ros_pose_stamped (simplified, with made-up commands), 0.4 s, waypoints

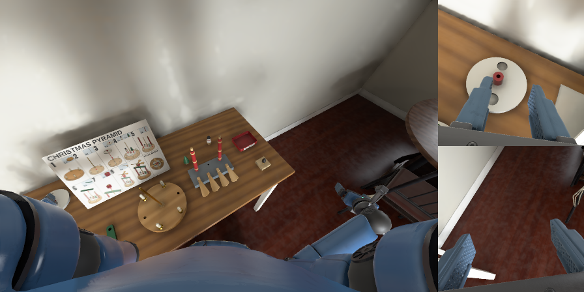R 393 -567 113, 68 -35 -64, -45 -89 0, 94. L 278 752 125, 49 64 -59, 80 -61 1, 46. Base. Head 3 54. Camera 103 3 826, 58 3 -81, 5 -100 0
right_pose: {position: {x: 0.3929, y: -0.5666, z: 0.1127}, orientation: {x: 0.882, y: -0.211, z: 0.410, w: 0.098}}
right_gripper: {position: 0.0940}
left_pose: {position: {x: 0.2777, y: 0.7522, z: 0.1253}, orientation: {x: -0.798, y: -0.397, z: -0.407, w: 0.199}}
left_gripper: {position: 0.0458}
base: {forward: 0.0000, left: 0.0000, turn_left: 0.000}
head: {pan: 0.052, tilt: 0.949}

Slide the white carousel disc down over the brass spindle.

right_pose: {position: {x: 0.3931, y: -0.5665, z: 0.1127}, orientation: {x: 0.882, y: -0.211, z: 0.410, w: 0.098}}
left_pose: {position: {x: 0.2970, y: 0.8070, z: 0.0655}, orientation: {x: -0.756, y: -0.457, z: -0.401, w: 0.242}}
base: {forward: -0.0002, left: 0.0000, turn_left: 0.000}
